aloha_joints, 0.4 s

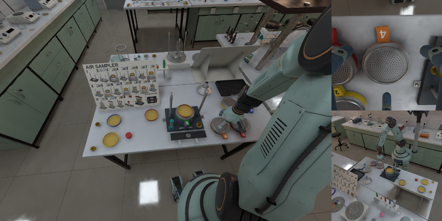R joints 34 16 132 11 26 -96, 278 -202 71, 1 0 -100, 61 79 0, 120, tips 0 -68 147, 58 34 147, -59 34 147. Torso joints 271. Base. Head -12 56. Camera 42 195 679, 55 -12 -83, -21 -98 0
[0.598, 0.278, 2.296, 0.190, 0.448, -1.681, 0.84, 0.000, -0.068, 0.147, 0.058, 0.034, 0.147, -0.059, 0.034, 0.147, 0.271, 0.000, 0.000, 0.000, -0.210, 0.977]

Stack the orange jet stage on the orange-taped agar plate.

[0.568, 0.404, 2.246, 0.221, 0.369, -1.686, 0.85, 0.000, -0.068, 0.147, 0.059, 0.034, 0.147, -0.059, 0.034, 0.147, 0.271, 0.000, 0.000, 0.000, -0.210, 0.977]
